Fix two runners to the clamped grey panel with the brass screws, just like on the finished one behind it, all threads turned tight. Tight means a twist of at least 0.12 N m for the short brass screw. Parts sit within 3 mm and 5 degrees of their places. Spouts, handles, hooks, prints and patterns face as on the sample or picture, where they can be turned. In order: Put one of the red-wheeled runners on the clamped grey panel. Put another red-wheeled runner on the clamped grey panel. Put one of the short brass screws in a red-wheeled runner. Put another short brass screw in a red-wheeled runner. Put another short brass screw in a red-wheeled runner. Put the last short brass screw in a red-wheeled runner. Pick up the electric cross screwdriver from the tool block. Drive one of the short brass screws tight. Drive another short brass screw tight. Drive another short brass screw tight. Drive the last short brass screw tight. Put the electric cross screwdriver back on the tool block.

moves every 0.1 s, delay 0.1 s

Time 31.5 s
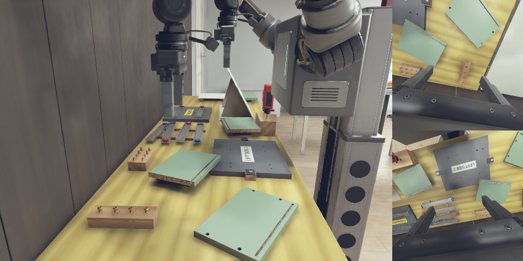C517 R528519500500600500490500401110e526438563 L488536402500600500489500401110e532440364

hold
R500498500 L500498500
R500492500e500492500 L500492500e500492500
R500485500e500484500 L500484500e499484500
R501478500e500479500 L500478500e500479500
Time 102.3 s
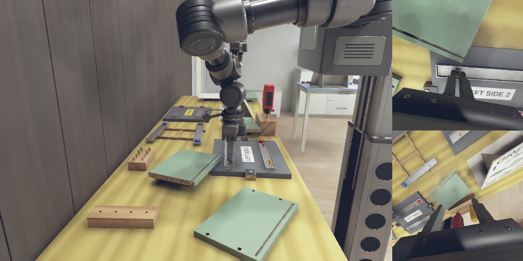C517 R549530584500600500541500591064e587443628 L529592462500600500526500597009e502491417

L500500500500500500510
hold
hold
hold
L500499500
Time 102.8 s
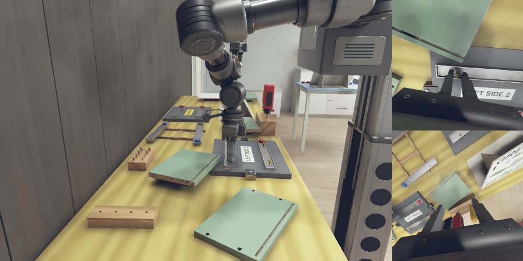C517 R549530584500600500541500591064e587443628 L529592462500600500526500597019e502491417

L500491498
L498481495
L492472482
L487467467
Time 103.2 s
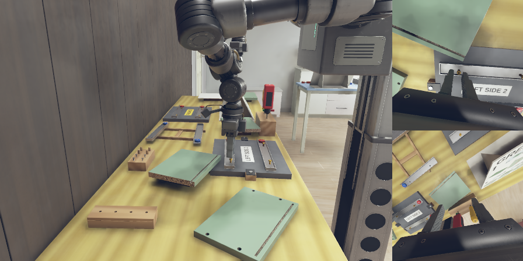C517 R549530584500600500541500591064e587443628 L529587461500600500526500597019e502488416

L484466458
L484469458
L486476466
L490482476e507480471
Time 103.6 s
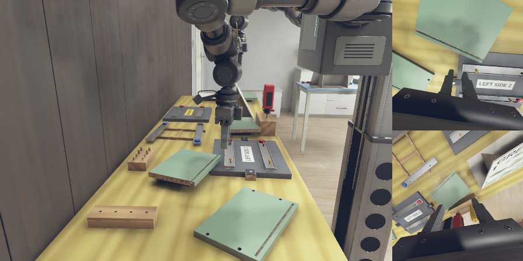C517 R549530583500600500541500591064e587443628 L521572442500600500525500597019e504473392

Re500500500 L495490487
hold
hold
hold
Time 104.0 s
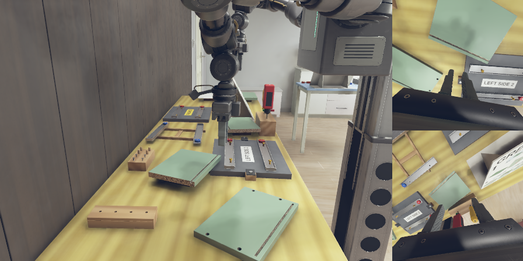C517 R549530584500600500541500591064e587443628 L520569439500600500526500597019e505470388

hold
B494500505
B484500513
B472499522
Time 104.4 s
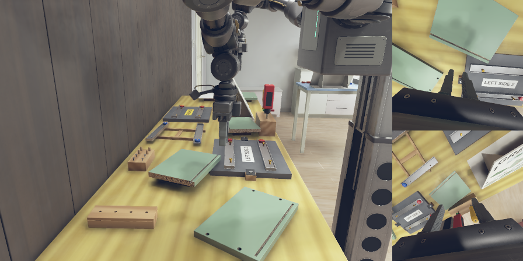C517 R549530583500600500540500592064e586443627 L521570438500600500524500597019e506470388

B460499529
R504497498 L504498498 B450499535
B444498541
L502499500 B439498549
